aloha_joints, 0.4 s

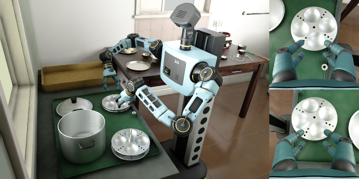R joints 48 87 -57 119 -65 64 -154, 391 -249 80, 4 57 -82, 100 -7 0, 50, tips 19 -33 131, 19 33 131, -19 33 131, -19 -33 131. L joints 44 20 -55 114 -119 83 -104, 391 -75 78, 4 -57 -82, -100 -7 -1, 50, tips 19 33 131, 19 -33 131, -19 -33 131, -19 33 131. Torso joints 588. Base. Camera 848 902 767, -42 -77 -49, -89 45 4
[0.772, 0.348, -0.961, 1.985, -2.073, 1.449, -1.809, 0.45, 0.019, 0.033, 0.131, 0.019, -0.033, 0.131, -0.019, -0.033, 0.131, -0.019, 0.033, 0.131, 0.836, 1.517, -0.997, 2.072, -1.134, 1.125, -2.682, 0.44, 0.019, -0.033, 0.131, 0.019, 0.033, 0.131, -0.019, 0.033, 0.131, -0.019, -0.033, 0.131, 0.588, 0.000, 0.000, 0.000]

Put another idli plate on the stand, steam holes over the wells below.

[0.728, 0.355, -1.002, 1.947, -2.115, 1.376, -1.847, 0.45, 0.019, 0.033, 0.130, 0.019, -0.034, 0.131, -0.019, -0.033, 0.131, -0.019, 0.033, 0.131, 0.788, 1.478, -1.035, 2.054, -1.200, 1.061, -2.695, 0.44, 0.019, -0.033, 0.131, 0.019, 0.033, 0.131, -0.019, 0.032, 0.131, -0.019, -0.033, 0.131, 0.588, 0.000, 0.000, 0.000]
